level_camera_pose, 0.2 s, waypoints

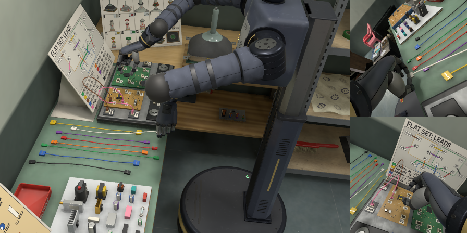R -131 960 1379, -9 96 -27, -99 -6 12, 13, tips 15 27 124, 16 67 125, 6 43 74, -10 40 66, -22 39 60. L 21 1091 1158, -2 100 1, 13 0 99, 5, tips 18 -32 106, 18 -59 107, 7 -44 69, -10 -40 61, -21 -40 55. Base. Camera 1899, 5 65 76, 100 -7 0
R467740595491596473401494512013t500500500i500500500m500500500r500500500l500500500 L505773539498600501513500599005t500500500i500500500m500500500r500500500l500500500 B500500500

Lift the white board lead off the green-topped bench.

R468736593492596472401495512012i500499500r500501500 L506758539494600501512500599002t500499500i501503499m500500498r500499498l500500499
